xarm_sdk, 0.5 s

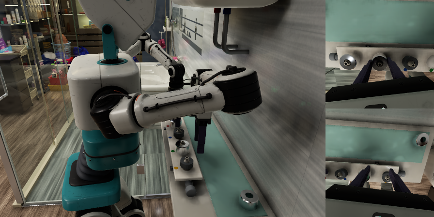R 359 -95 121, 0 1 -100, -25 -97 -1, 72. L 360 201 69, 0 0 -100, -1 -100 0, 57. Base. Camera 40 -802 614, 22 88 -41, 97 -25 -1
right.set_servo_cartesian([359.3, -94.5, 120.9, -179.6, 0.4, -14.8])
right.set_gripper_position(479)
left.set_servo_cartesian([359.6, 201.2, 69.0, -179.9, 0.0, -0.3])
left.set_gripper_position(376)
base.move(0.0, 0.0, 0.0)

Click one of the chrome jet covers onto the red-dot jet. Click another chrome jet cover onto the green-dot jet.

right.set_servo_cartesian([407.7, -199.4, 90.1, -179.9, -0.1, -15.2])
left.set_servo_cartesian([359.0, 201.1, 55.9, -179.9, 0.0, -0.3])
left.set_gripper_position(310)
base.move(0.1, -0.1, 0.0)
